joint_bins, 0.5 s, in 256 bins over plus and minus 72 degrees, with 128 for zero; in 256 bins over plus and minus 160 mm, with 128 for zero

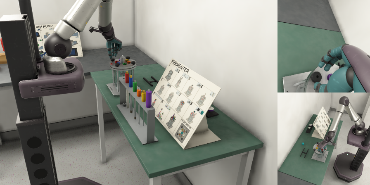R joints -7 40 51 115 82 -21 -103, 366 378 213, 0 0 -100, 58 81 0, 32, tips 15 23 125, 24 70 126, 6 70 125, -10 40 66, -21 39 59. Torso joints 802. Base. Camera 75 -1169 711, 26 86 -43, 96 -28 0

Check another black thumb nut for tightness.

128 132 128 129 116 126 139 85 128 128 128 128 128 128 128 128 128 128 128 128 128 128 128 128 128 128 128
